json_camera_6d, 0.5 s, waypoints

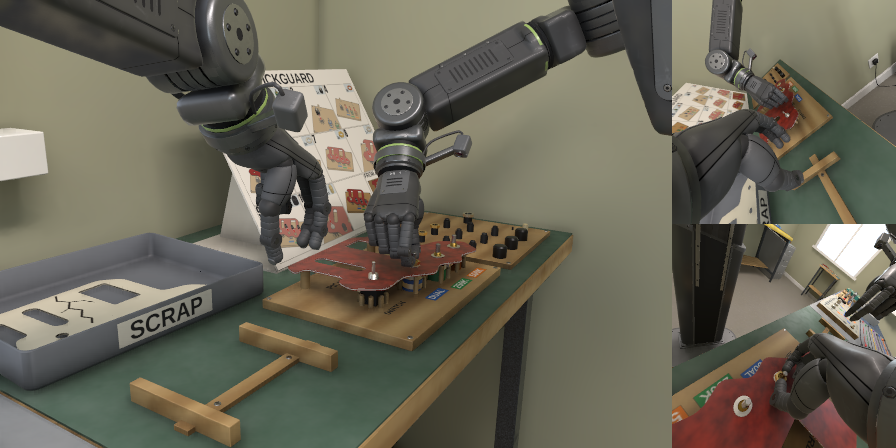R 92 51 736, 14 97 20, -31 23 -92, 3, tips 15 28 90, 15 51 90, 6 36 59, -8 33 53, -18 33 47. L -40 18 557, 0 97 26, -52 22 -82, 40, tips 13 -13 104, 20 -66 105, 6 -65 105, -8 -34 56, -18 -33 50. Base. Camera 273, 1 -96 -26
{"right": {"position": [0.092, 0.051, 0.736], "rotation": [0.941, -0.063, -0.333, -0.311, 0.231, -0.922], "gripper": 0.003, "thumb": [0.015, 0.028, 0.090], "index": [0.015, 0.051, 0.090], "middle": [0.006, 0.036, 0.059], "ring": [-0.008, 0.033, 0.053], "little": [-0.018, 0.033, 0.047]}, "left": {"position": [-0.040, 0.018, 0.557], "rotation": [0.853, 0.140, -0.502, -0.522, 0.221, -0.824], "gripper": 0.040, "thumb": [0.013, -0.013, 0.104], "index": [0.020, -0.066, 0.105], "middle": [0.006, -0.065, 0.105], "ring": [-0.008, -0.034, 0.056], "little": [-0.018, -0.033, 0.050]}, "base": [0.000, 0.000, 0.000]}

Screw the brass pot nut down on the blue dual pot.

{"right": {"position": [0.094, 0.051, 0.736], "rotation": [0.565, 0.065, -0.823, -0.823, 0.116, -0.556], "gripper": 0.004, "thumb": [0.015, 0.027, 0.090], "index": [0.015, 0.052, 0.091], "middle": [0.006, 0.036, 0.059], "ring": [-0.008, 0.034, 0.052], "little": [-0.018, 0.033, 0.047]}, "left": {"position": [-0.039, 0.018, 0.556], "rotation": [0.847, 0.137, -0.514, -0.532, 0.223, -0.817], "gripper": 0.039, "thumb": [0.013, -0.013, 0.104], "index": [0.020, -0.065, 0.105], "middle": [0.005, -0.066, 0.105], "ring": [-0.009, -0.034, 0.055], "little": [-0.017, -0.033, 0.050]}, "base": [0.000, 0.000, 0.001]}
